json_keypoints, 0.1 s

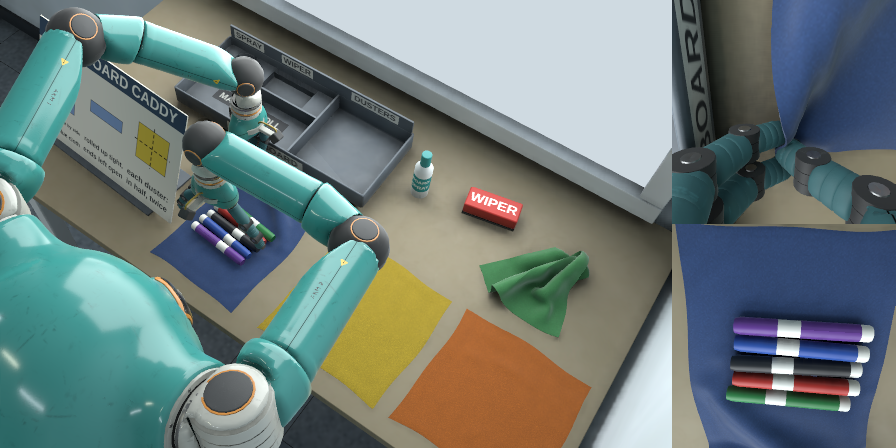R 385 102 97, 0 -1 -100, -8 100 -1, 126, tips 0 -87 138, 12 86 139, -12 86 139. L 565 196 30, -4 0 -100, -100 0 4, 0, tips 0 3 145, 12 -5 148, -12 -1 146. Base. Camera -84 -482 1264, 43 30 -85, 61 -79 3
{"right": {"points": [384.2, 103.1, 217.4, 390.0, 28.8, 98.3, 379.0, 174.4, 96.5], "thumb": [0.0, -87.0, 138.5], "index": [11.5, 85.9, 139.5], "middle": [-11.5, 86.3, 139.4]}, "left": {"points": [570.6, 196.2, 149.8, 555.4, 196.0, 30.3, 575.3, 196.0, 29.5], "thumb": [0.0, 3.5, 145.2], "index": [11.5, -5.3, 147.6], "middle": [-11.5, -1.1, 146.2]}, "base": [0.0, 0.0, 0.000]}

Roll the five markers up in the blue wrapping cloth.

{"right": {"points": [375.7, 110.0, 214.4, 377.0, 35.5, 95.3, 374.8, 181.6, 93.5], "thumb": [0.0, -86.4, 138.7], "index": [11.5, 85.6, 139.5], "middle": [-11.5, 86.2, 139.4]}, "left": {"points": [570.6, 196.1, 149.8, 555.5, 195.9, 30.3, 575.4, 195.9, 29.5], "thumb": [0.0, -22.3, 128.6], "index": [11.5, 18.0, 134.8], "middle": [-11.5, 18.3, 135.1]}, "base": [0.2, -0.1, 0.000]}
